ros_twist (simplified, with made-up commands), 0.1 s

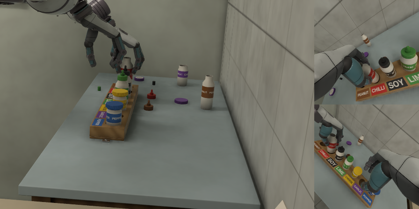R 578 70 218, 0 0 -100, 90 44 0, 46, tips 21 24 153, 34 91 155, 9 91 155. L 588 347 138, 4 1 -100, -96 -28 -4, 39, tips 21 -28 153, 33 -87 155, 9 -89 154. Base. Camera 1040 -1432 554, -17 94 -29, 98 20 7

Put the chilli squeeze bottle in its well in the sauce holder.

right_twist: {linear: {x: 0.000, y: 0.000, z: 0.000}, angular: {x: 0.00, y: 0.00, z: 0.00}}
right_gripper: {position: 0.046}
right_thumb: {thumb_x: 0.000, thumb_y: 0.000, thumb_z: 0.000}
right_index: {index_x: 0.000, index_y: 0.000, index_z: 0.000}
right_middle: {middle_x: 0.000, middle_y: 0.000, middle_z: 0.000}
left_twist: {linear: {x: 0.008, y: -0.001, z: -0.022}, angular: {x: 0.00, y: 0.00, z: 0.00}}
left_gripper: {position: 0.024}
left_thumb: {thumb_x: 0.000, thumb_y: 0.000, thumb_z: 0.000}
left_index: {index_x: 0.000, index_y: 0.000, index_z: 0.000}
left_middle: {middle_x: 0.000, middle_y: 0.000, middle_z: 0.000}
cmd_vel: {linear: {x: 0.000, y: 0.000}, angular: {z: 0.00}}
